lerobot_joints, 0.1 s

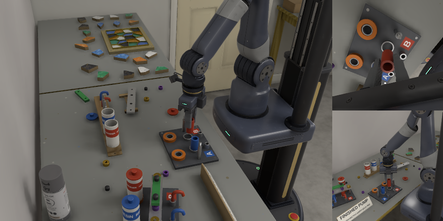R joints -17 16 121 0 43 62, 324 82 88, -1 0 -100, -71 -70 0, 24. Torso joints 420. Base. Camera 702 975 808, -25 -78 -57, -96 30 2
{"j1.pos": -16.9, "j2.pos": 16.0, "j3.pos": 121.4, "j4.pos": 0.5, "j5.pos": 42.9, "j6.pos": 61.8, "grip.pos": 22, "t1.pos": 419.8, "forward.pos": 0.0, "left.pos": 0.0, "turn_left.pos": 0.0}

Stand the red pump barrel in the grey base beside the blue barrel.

{"j1.pos": -15.9, "j2.pos": 19.0, "j3.pos": 122.1, "j4.pos": 0.0, "j5.pos": 39.1, "j6.pos": 61.1, "grip.pos": 17, "t1.pos": 419.8, "forward.pos": 0.1, "left.pos": 0.0, "turn_left.pos": 0.0}
